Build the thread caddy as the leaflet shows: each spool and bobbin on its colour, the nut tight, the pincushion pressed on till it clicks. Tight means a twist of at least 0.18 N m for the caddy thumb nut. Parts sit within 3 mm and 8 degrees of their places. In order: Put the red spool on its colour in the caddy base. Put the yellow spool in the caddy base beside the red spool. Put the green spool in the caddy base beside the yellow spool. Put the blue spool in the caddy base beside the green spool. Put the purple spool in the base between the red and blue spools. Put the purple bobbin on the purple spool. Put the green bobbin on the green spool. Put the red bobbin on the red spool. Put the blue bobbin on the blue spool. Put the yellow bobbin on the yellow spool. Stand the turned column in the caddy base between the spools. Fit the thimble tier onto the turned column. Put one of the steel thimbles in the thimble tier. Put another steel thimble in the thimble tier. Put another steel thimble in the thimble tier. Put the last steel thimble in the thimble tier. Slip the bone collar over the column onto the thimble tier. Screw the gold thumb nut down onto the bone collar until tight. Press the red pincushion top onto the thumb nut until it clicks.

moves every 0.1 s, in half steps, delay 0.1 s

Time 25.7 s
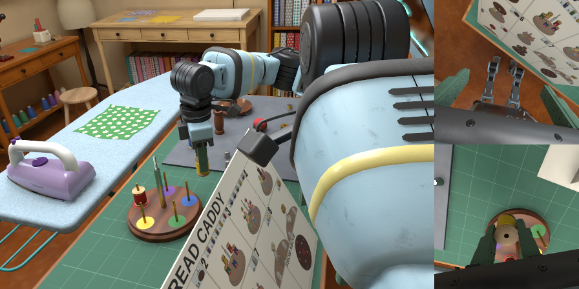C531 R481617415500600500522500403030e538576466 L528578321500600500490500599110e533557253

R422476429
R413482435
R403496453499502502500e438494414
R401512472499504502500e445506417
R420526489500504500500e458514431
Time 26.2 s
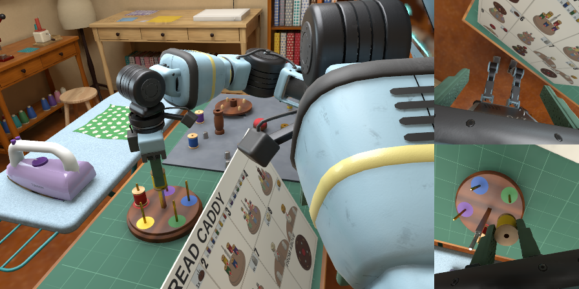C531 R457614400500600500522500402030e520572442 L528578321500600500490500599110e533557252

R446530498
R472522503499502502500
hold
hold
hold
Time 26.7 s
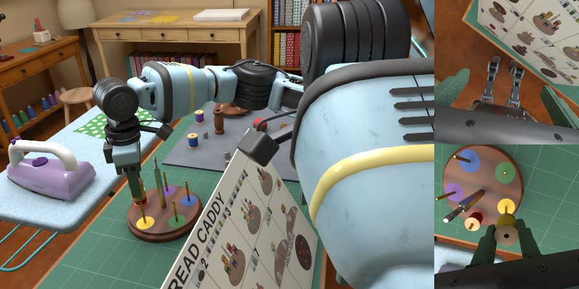C531 R449618400500600500520500402030e517574436 L528578321500600500490500599110e533557253

R501514503
R501526503
R501526503
R500518500
R500520500
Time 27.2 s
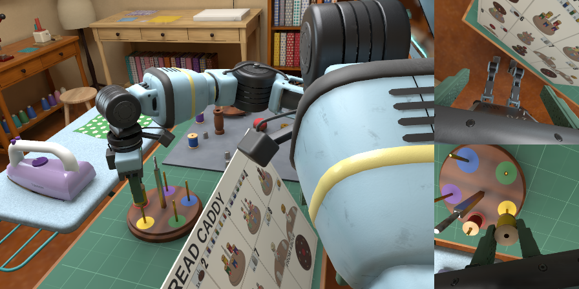C531 R450623400500600500520500402030e517576437 L528578321500600500490500599110e533558253

R500528500
R500538500
R499548502
R499546502
R500540500
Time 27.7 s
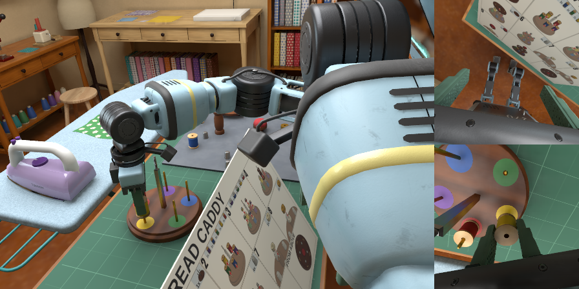C531 R449634400500600500520500402030e517581438 L528578321500600500490500599110e533558253

R500530500502500501500
R500520500
R500510500
hold
hold
hold
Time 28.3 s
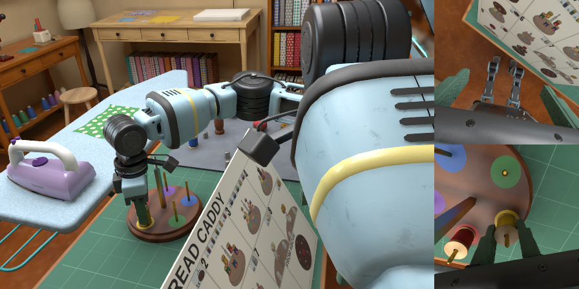C531 R450638400499600500520500402030e516582439 L528578321500600500490500599110e533557253

R500502500499500497515
R500502500499500497513
hold
R500500500
hold
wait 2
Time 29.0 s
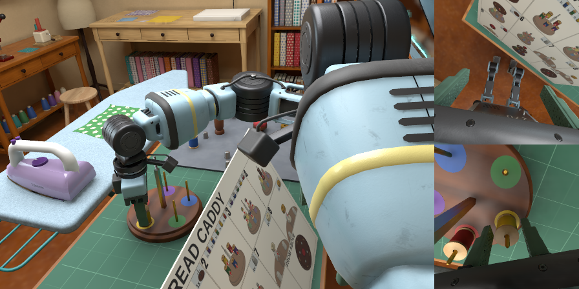C531 R449638400501600500520500402043e516583438 L528578321500600500490500599110e533558253

hold
R500480500
R499460502
R499442508499502502500
R498434523500504500507e507480505
R496438555500508500500
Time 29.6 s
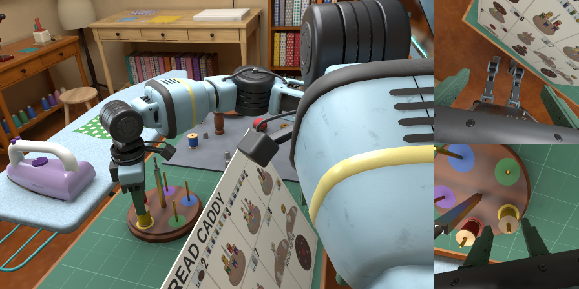C531 R449627403500600500519500402049e517578439 L528578321500600500490500599110e533557253

R497450582500512500500
R509464598500512500500
R525476603500508500500
R548488595502500501500
R568496584502494501500
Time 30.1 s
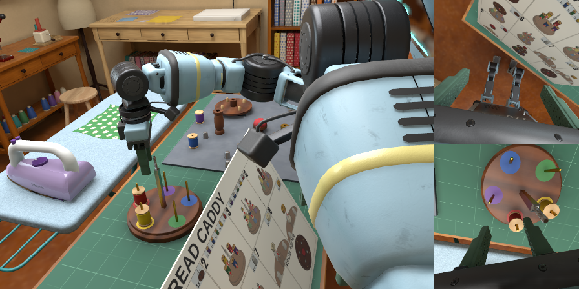C531 R454618427500600500512500401050e526575453 L527578321500600500490500599110e533557252

R584502572501490498500
R593504563501486498500e578522580
R598506554500484500500
R599508552500484500500
R599508552499484497500
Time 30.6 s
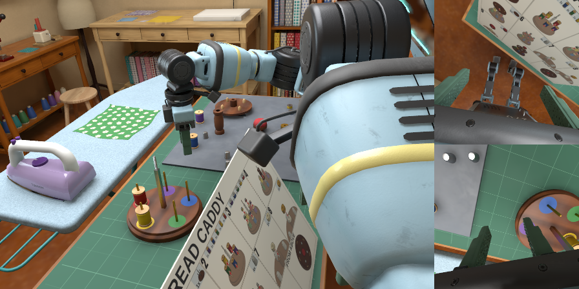C531 R479619445499600500524501403050e549580475 L528578321500600500490500599110e533557252

R598506554499484497500
R598506556501484498500
R597506558501486498500
R596506560501486498500
R595506562501486498500
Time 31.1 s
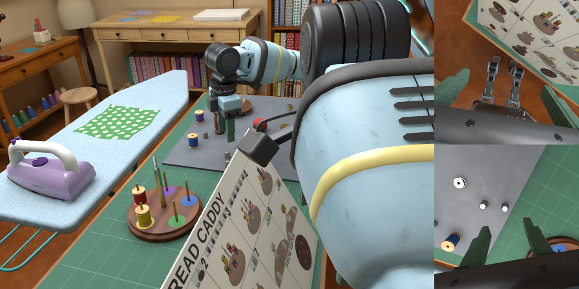C531 R505621461499600500538501407050e575588486 L528578321500600500490500599110e533557252

R595506562499486497500
R596504560498486499500
R596504560500486500500e590538498
R597504558501486498500e597524493
R598504556501484498500e598506486
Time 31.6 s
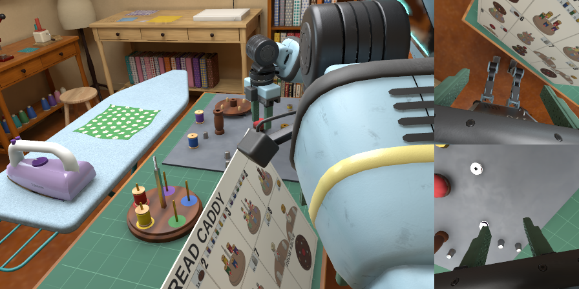C531 R531622477500600500550500413050e601599487 L528578321500600500490500599110e533557252

R596504555501484498500e605492481
R598508556501484498500e603488473
R597508558500484500500e598490467 Le501500498
R597510558500486500500e586502464
R595514557501486498500e573510462
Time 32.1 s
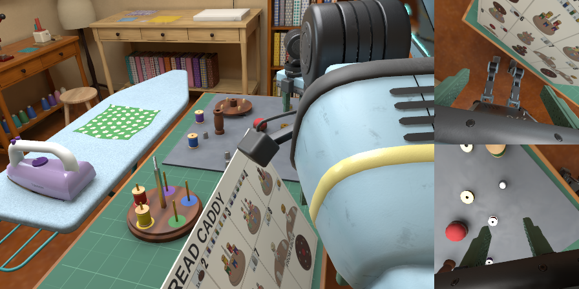C531 R558624493500600500562500422050e628598479 L528578321500600500490500599110e533557252

R591520556501486498500e570496461
R588526554500488500500e570486456
R567532541500490500500
R543534526
R519522513500496500500
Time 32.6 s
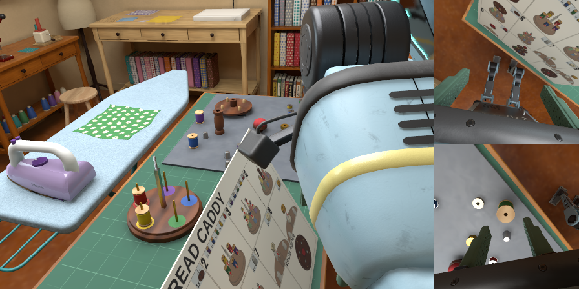C531 R578631506500600500570500428050e643598470 L528578321500600500490500599110e533557253

hold
R501500498
hold
R500500500
hold
R497510501
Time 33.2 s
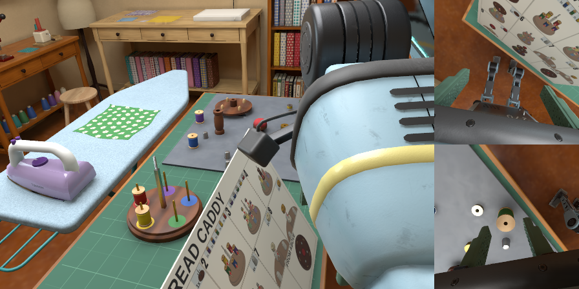C531 R578632506500600500570500429050e643598470 L528578321500600500490500599110e533557253

R497526501503500499500
R497534501
R497534501
R497528501
R500522500
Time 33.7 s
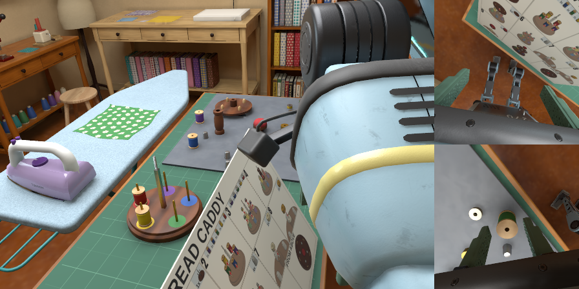C531 R578640506500600501570500429050e644601469 L528578321500600500490500599110e533557253

R500514500
R500506500
hold
R500500500500500500476
hold
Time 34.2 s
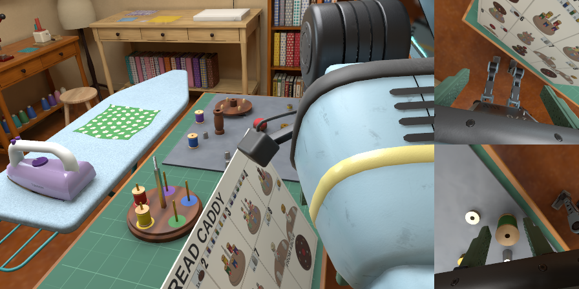C531 R578642506500600501570500429050e644601469 L528578321500600500490500599110e533557253

hold
hold
hold
hold
R499484497
R492468492497500501500
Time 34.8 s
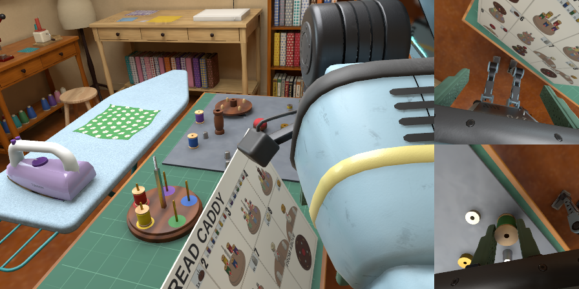C531 R578642506500600501570500429030e644601469 L528578321500600500490500599110e533557253

R473460473497496501500
R450460454500490500500
R435464439500488500500
R428468431500488500500
R424474429500488500500
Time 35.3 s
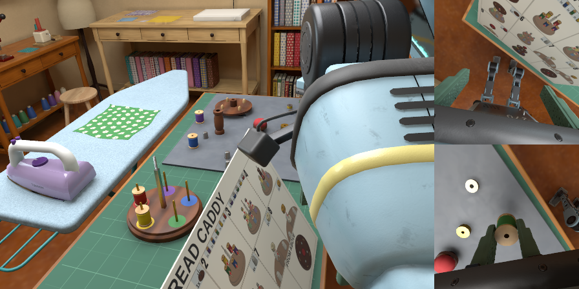C531 R566632495500600500575500434030e636599475 L528578321500600500490500599110e533557253

R424478429498486499500e438484536
R423482427497486501500e435482535
R423484427499486502500
R423486427500486500500
R422486429500486500500
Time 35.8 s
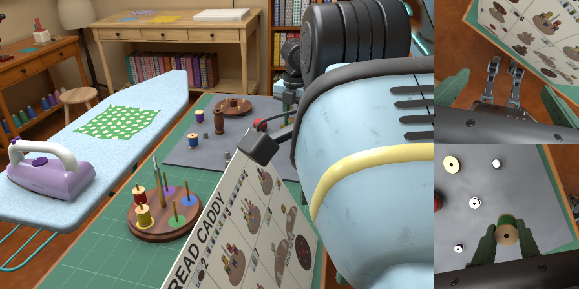C531 R546626475500600500583500444030e616594484 L528578321500600500490500599110e533557252

R422486429500486500500
R423488427497486501500
R423488427499486502500
R422486429499488502500
R422486429500488500500
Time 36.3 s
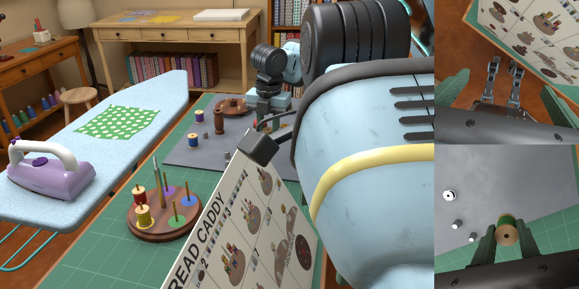C531 R525623455500600500590500456030e587591487 L528578321500600500490500599110e533557252

R423484427500486500500
R423484427499486502500
R423484427499486502500e399470471 Le500502500
R422482429500486500500e403462462
R422478429500488500500e406462454
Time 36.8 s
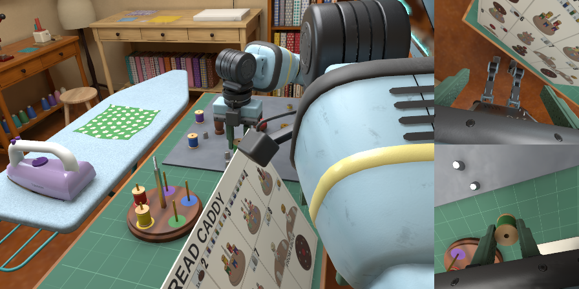C531 R504618434500600500595500467030e558584480 L528578321500600500490500599110e533557253

R423482427499488502500e416466452
R423482427499486502500e421462446
R425484428499486502500e421466437
R425488428499486502500e428476435
R424500429500486500500e430484430
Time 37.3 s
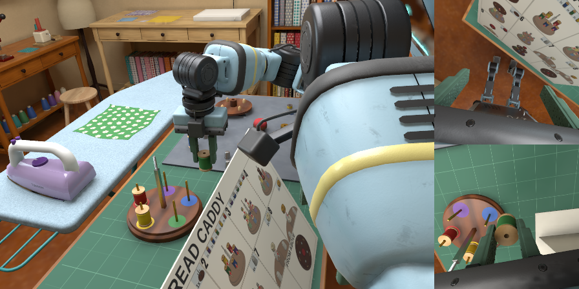C531 R483613414500600500598500479030e536575464 L528578321500600500490500599110e533557252

R427510433500486500500e437494431
R446524450499490502500
R467530470499494502500
R485522489
R495508496
